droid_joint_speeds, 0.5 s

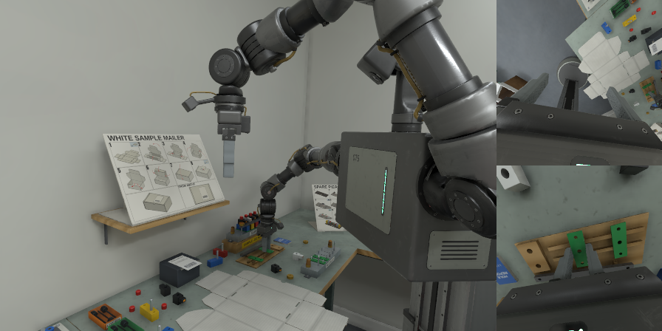R joints -11 88 -32 85 -47 1 126, 255 -686 44, -1 0 -100, 64 77 0, 25. L joints 155 -6 -135 96 -27 59 -160, 458 8 522, 0 0 -100, 0 -100 0, 110. Torso joints 839. Camera 467 640 605, -8 -99 -12, -100 8 3

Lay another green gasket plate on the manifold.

[-0.29, 0.52, -0.97, 0.57, 1.30, -0.05, 0.32, 0.82, 0.00, -0.01, 0.00, -0.01, 0.00, 0.00, 0.00, 0.00, 0.000]
